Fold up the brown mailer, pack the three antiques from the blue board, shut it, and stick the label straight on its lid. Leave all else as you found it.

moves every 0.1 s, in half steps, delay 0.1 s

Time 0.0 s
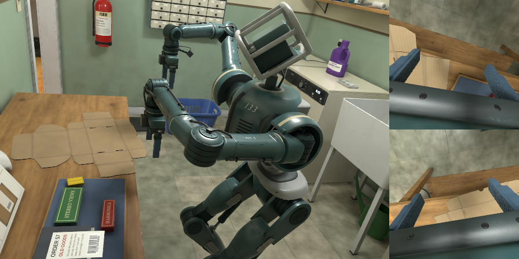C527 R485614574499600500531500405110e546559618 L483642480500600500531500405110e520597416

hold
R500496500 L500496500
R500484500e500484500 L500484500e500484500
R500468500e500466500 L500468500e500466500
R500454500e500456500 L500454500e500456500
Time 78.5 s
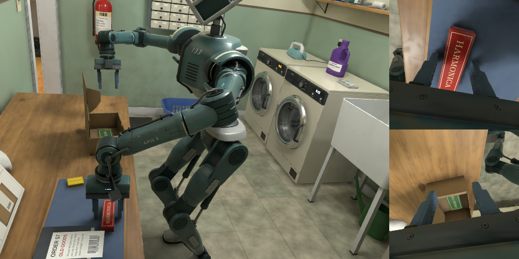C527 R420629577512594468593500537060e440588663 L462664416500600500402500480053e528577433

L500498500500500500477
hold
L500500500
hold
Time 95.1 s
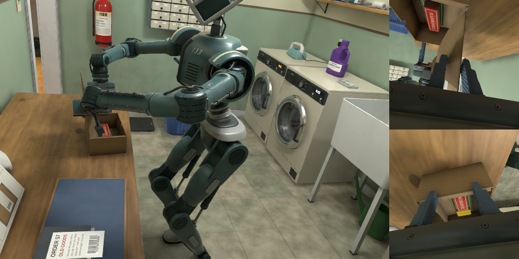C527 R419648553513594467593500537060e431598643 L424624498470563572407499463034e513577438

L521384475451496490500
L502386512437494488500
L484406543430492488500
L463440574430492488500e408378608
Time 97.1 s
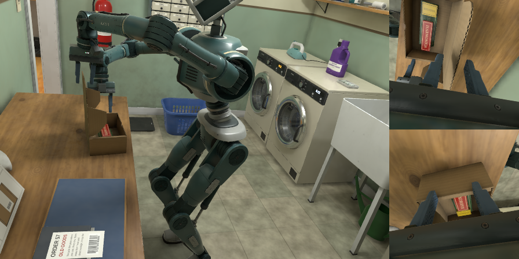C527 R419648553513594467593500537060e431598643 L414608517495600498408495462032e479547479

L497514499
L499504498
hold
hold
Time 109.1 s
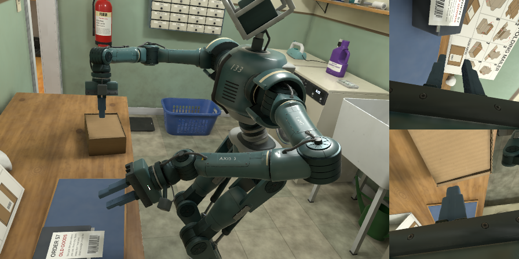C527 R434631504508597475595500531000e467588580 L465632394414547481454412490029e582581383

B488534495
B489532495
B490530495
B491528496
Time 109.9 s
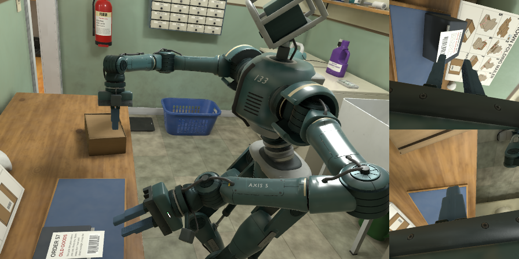C527 R450631486507597475596500529000e483588563 L478632375413547484453412491029e593581363

B497511499
B498507499
hold
hold
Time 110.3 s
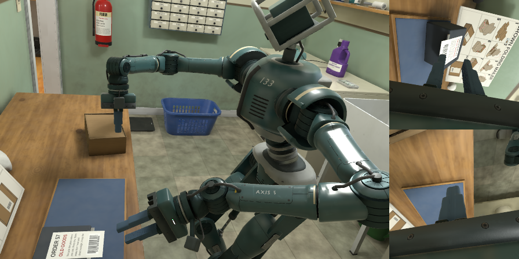C527 R452631483507597475596500528000e485588560 L480632372413547484453412491029e595581360

hold
hold
hold
L493514504496500514500
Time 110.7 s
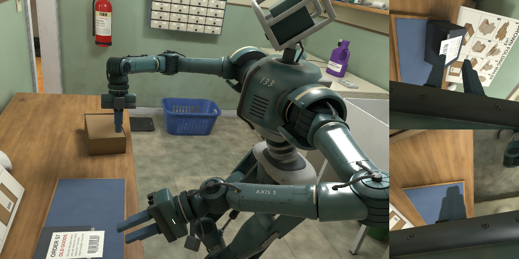C527 R452631483507597475596500528000e485588560 L480632372413547484453412491029e595581360

L487528509495500528500e488542504
L485536515494500535500e485560506
L484536513493498538500
L482536517492500540500
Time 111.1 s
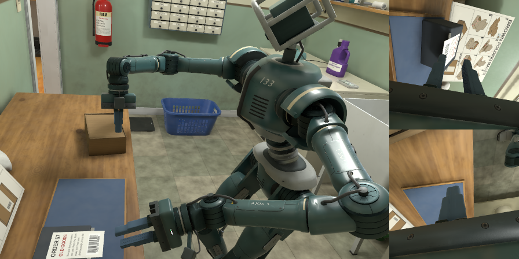C527 R452631483507597475596500528000e485588560 L477639374405525481475403496029e591591361

L480536518494500540500
L474528514495500532500
L464520508494502523500
L459510499
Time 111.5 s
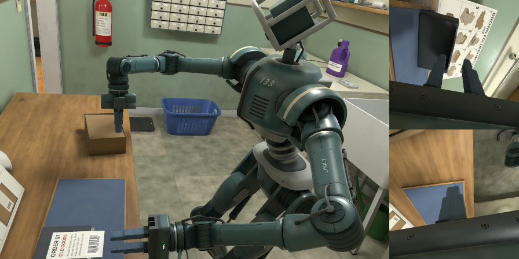C527 R452631483507597475596500528000e485588560 L471645377402501481499400500029e583603364

L463504495499500503471
L479500495
hold
hold
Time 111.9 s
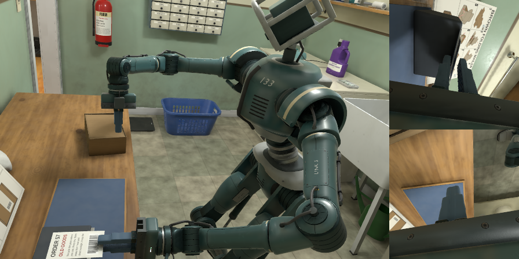C527 R452631483507597475596500528000e485588560 L466646376402500481500400500005e579605366

hold
hold
hold
hold
L500482500
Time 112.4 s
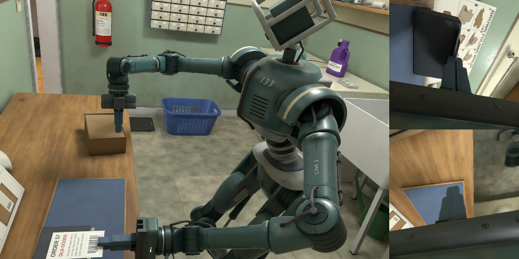C527 R452631483507597475596500528000e485588560 L466646376402500481500400500000e579605366

L503462501
L500444500
L500442504
L498452526500498500500
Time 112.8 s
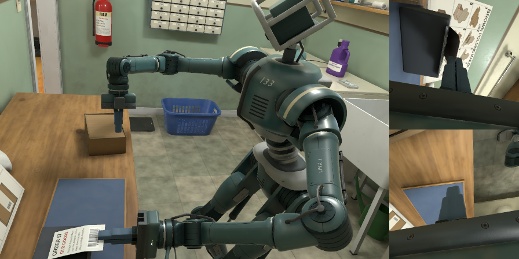C527 R452631483507597475596500528000e485588560 L466637376402500481500400500000e582601364

L499464557e485494501
L501480590501498502500e468506508
L503494612501496502500e453524518
L504504622500494500500e442536527
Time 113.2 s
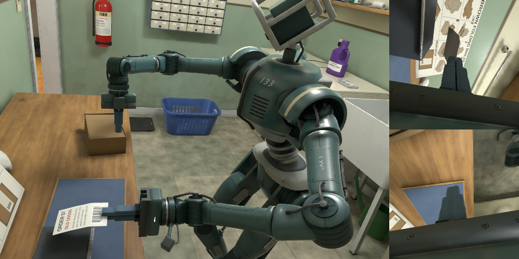C527 R452631483507597475596500528000e485588560 L466631391402500480500400500000e576602365

L505504624
L505504624500496500500
L505502624500494500500
L506502626e426548565
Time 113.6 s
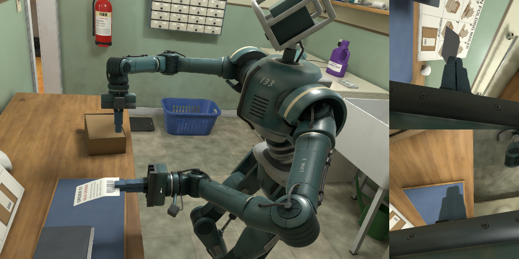C527 R452631483507597475596500528000e485588560 L467632417403500476500400500000e562613375

L505502624500496500500e427546575
L504502622500496500500e432548584
L505502615500496500500e442546590
L504502593500496500500e455532576
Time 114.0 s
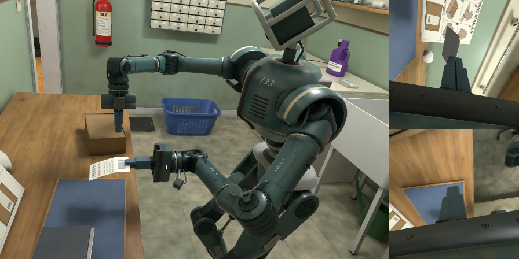C527 R452631483507597475596500528000e485588560 L468632444404500473500400500000e548622392

L504500566
L503500535
hold
hold
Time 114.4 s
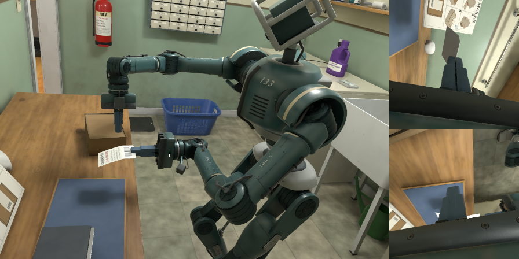C527 R452631483507597475596500528000e485588560 L469632456404500471500400500000e544625400

hold
B500499500
B500497500
B500493501
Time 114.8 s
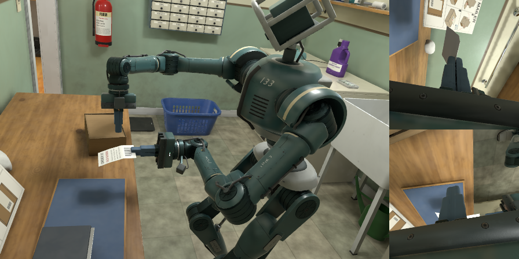C527 R452631484507597475596500528000e485588561 L469632456404500472500400500000e544625400

B501490502
B501486502
B501483502
B501480503
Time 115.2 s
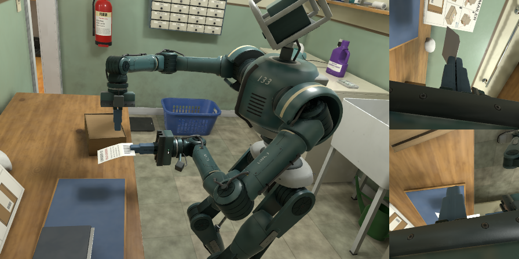C527 R450631488507597475596500529000e483588565 L467632461404500471500400500000e542625405

B501478503
B502475503
B502472504
B502469504
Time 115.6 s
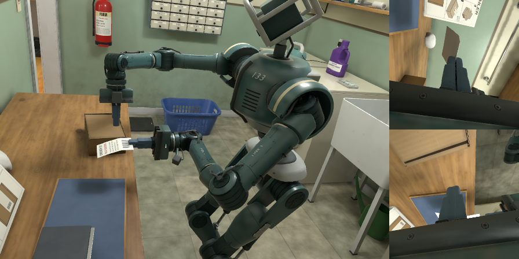C527 R446631496508597475595500530000e478588574 L464632469405500470500400500000e540625415

B502467504
B502466505
B502464505
B502463505
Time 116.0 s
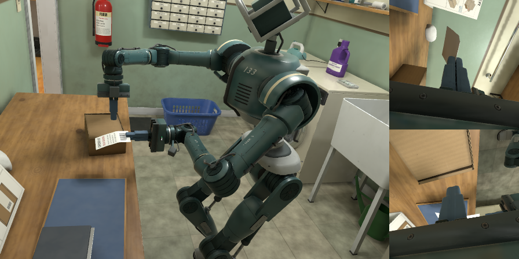C527 R441631508508597475595500531000e472588587 L459632481405500469500400500000e536625428

B502462505
B502461506
B502460506
B502460505
